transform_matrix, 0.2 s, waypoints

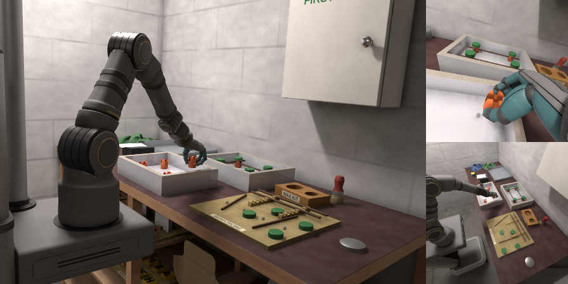R 528 253 909, 18 45 -87, 93 -37 0, 23, tips 13 20 104, 18 55 105, 3 56 106. Camera -231 -779 1199, 63 76 -17, 78 -63 6
matrix: 0.321 0.929 0.183 0.528 0.811 -0.369 0.454 0.253 0.489 0.003 -0.872 0.909; gripper: 0.023; thumb: 0.013 0.020 0.104; index: 0.018 0.055 0.105; middle: 0.003 0.056 0.106

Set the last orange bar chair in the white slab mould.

matrix: 0.315 0.931 0.182 0.529 0.811 -0.364 0.457 0.258 0.492 0.004 -0.870 0.898; gripper: 0.009; thumb: 0.014 0.029 0.103; index: 0.017 0.050 0.104; middle: 0.003 0.053 0.105
